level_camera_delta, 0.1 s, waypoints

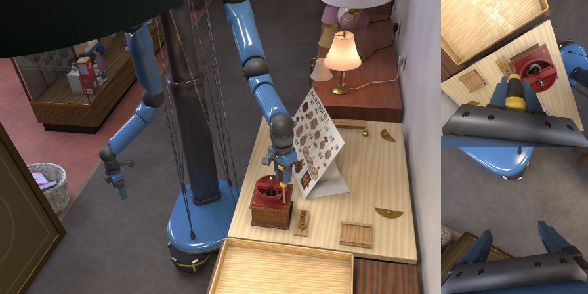R -618 1385 1511, 0 100 0, 53 0 -85, 94. L 112 1056 1156, 0 100 -1, -60 1 80, 30. Base. Camera 2111, -6 61 79, 99 10 0

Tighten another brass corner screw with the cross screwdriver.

R500500499500500500500 L501506501500556500470 B500500500
